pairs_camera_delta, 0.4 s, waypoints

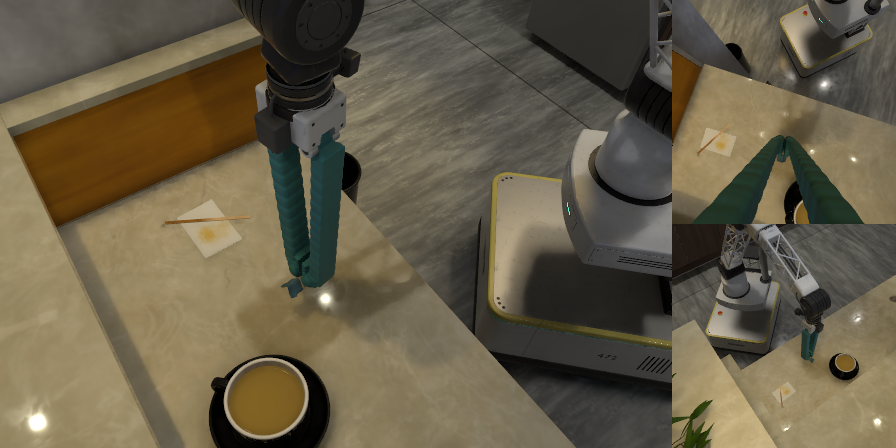R -36 54 824, 0 61 79, 71 56 -42, 0. Camera 1570, 0 -62 -78

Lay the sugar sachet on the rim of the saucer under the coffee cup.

position x=+30 y=+70 z=-52 rotation rx=-1.2 ry=-0.4 rz=-0.8
